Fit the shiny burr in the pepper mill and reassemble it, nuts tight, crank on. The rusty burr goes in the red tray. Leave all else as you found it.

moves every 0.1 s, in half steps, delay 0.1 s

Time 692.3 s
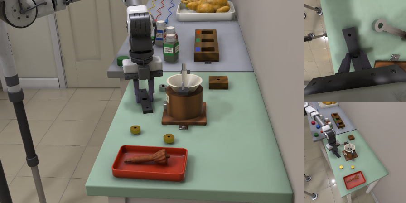C527 R488629509500600500599500515027e467554596

hold
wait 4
R500480500500502500500
R501456498500504500500
R508428494500506500500
R516408487500510500500
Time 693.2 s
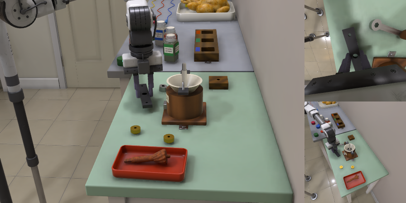C527 R489620509500600500599500512027e467550596

R526400477500514500500
R536404472500514500500
R546410463500514500500
R552418455500512500500
R560428448500512500500
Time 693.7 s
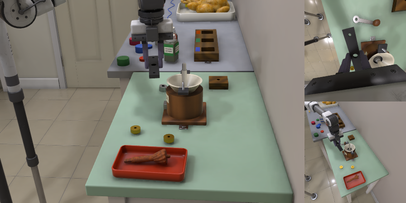C527 R499595500500600500600500500027e469539585

R567442443500514500500
R571464442501514498500
R567488443500512497500
R544516461
R520534485
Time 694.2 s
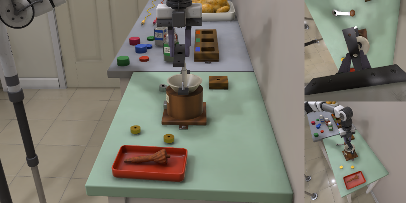C527 R516588487500600500599500489027e475538567

R504538498500502500500
R502532501
R500518500500500500500
R500506500
hold
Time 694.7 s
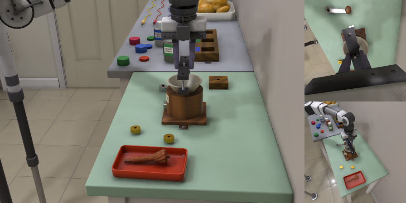C527 R517594486500600500599500488027e476542567

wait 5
R500502500
R500506500
R500508500
R499510502
R499510502
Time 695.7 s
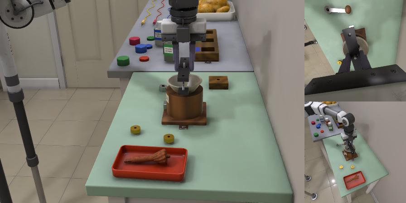C527 R517596486500600500599500488027e476543567

R499510502
R500510500
hold
R500502500
hold
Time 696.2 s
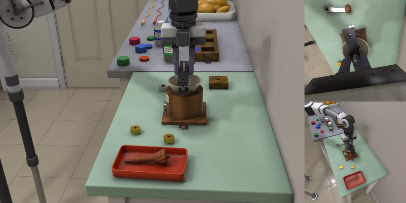C527 R516598487500600500599500488027e476543567

hold
R500508500
R500518500
R500522500
R500520500500500500513
R499512502
hold
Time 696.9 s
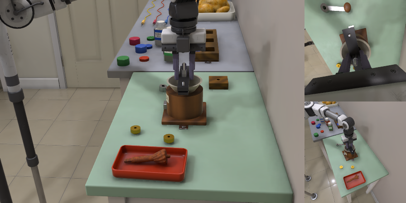C527 R517603487500600500599500489029e476546568

R500502500
hold
hold
hold
R500480500
R500458500500498500500
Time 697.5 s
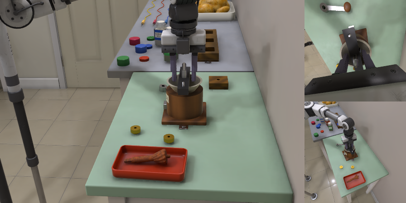C527 R516603487500600500599500488040e476545568

R498430499500492500500
R496414489500478500506
R486430460500446500500
R473460432500416500500
R469502415500402500500
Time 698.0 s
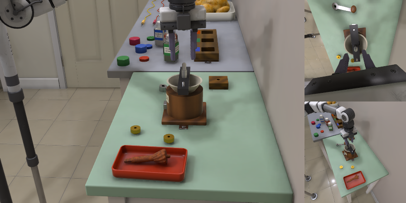C527 R514585481500600500598500518045e475535560

R467534414500398500500
R471558422500398500500
R474570430500398500500
R477580440500398500500
R481588451500398500500
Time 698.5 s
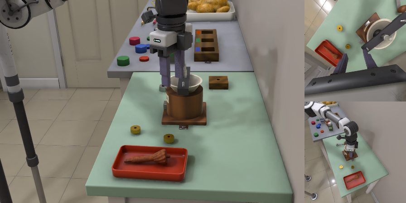C527 R507598460500600500543500590046e476538543

R486594463498400499500
R490592474498406499500
R494574488500428500500
R497552495500456500500
R500526500500480500500
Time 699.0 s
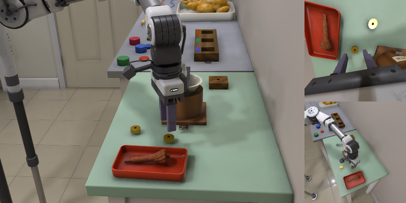C527 R504620452500600501465499594046e477545536

R500508500498494499500
hold
R500500500500500500500
hold
hold
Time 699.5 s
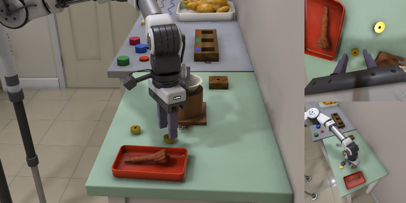C527 R504622452500600500460500592046e477546536

hold
R500512500
R500526500
R500532500
R498528499
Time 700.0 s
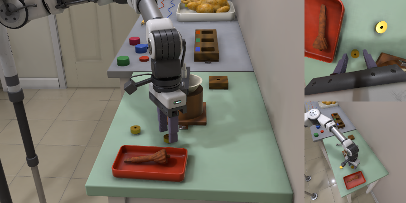C527 R504627452500600500460500592046e477548536

R498516499
hold
hold
R500500500500500500460
R500500500500500500460
R500500500500500500460
